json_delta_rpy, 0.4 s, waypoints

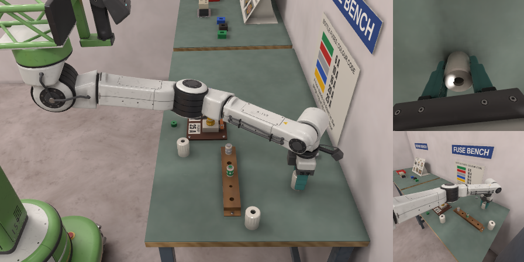R 1023 -101 28, 0 0 -100, -12 -99 0, 40. Base. Camera 722 -827 871, -1 76 -65, 100 -2 -4

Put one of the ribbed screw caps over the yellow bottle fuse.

{"arm": {"position": {"x": -30.5, "y": 34.3, "z": 42.4}, "rotation": {"roll": 0.1, "pitch": -0.2, "yaw": 12.9}, "grip": 0.34}}
